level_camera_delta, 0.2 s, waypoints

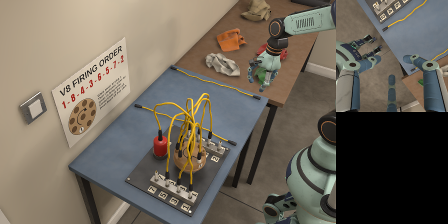R 390 799 1020, -12 99 -4, 8 5 100, 57, tips 0 -36 146, 32 18 146, -32 18 146. Base. Camera 1904, 1 69 73, 100 -1 0

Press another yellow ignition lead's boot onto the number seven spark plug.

R517511551496527494499t500500500i500500500m500500500 B500500500
